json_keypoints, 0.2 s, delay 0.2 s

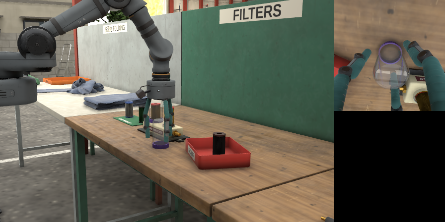R 543 -201 43, 0 0 -100, -76 65 0, 82. Camera -85 -1258 357, 52 84 -18, 85 -53 0
{"arm": {"points": [542.8, -201.2, 162.6, 581.8, -233.8, 42.4, 503.7, -167.6, 42.7]}}

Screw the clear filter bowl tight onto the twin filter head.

{"arm": {"points": [542.7, -200.2, 163.3, 568.1, -221.2, 43.2, 516.9, -178.9, 43.3]}}
